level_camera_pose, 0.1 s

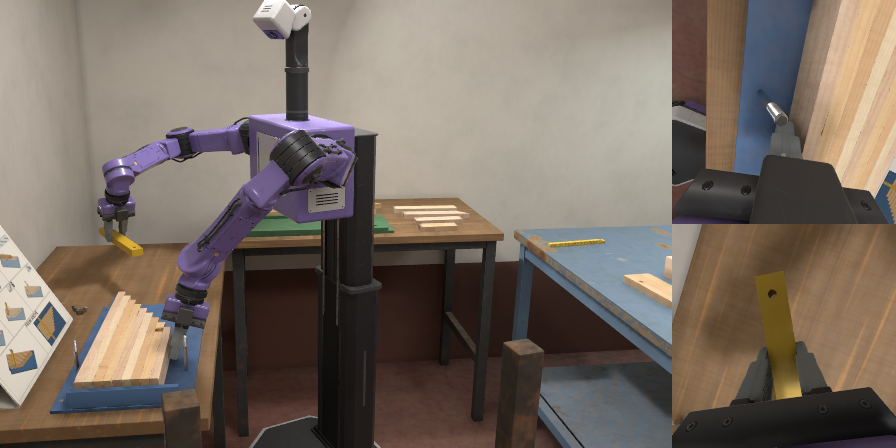R -650 577 1902, -20 94 26, 79 0 61, 31. L -352 679 1348, -28 94 -18, -95 -30 -12, 0. Base. Camera 1530, 0 27 96, 100 -1 0
R337644725480594526579500561031 L412670587472594482405470488000 B500500500

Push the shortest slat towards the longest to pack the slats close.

R337644725480594526579500561020 L415666587472594482406470488000
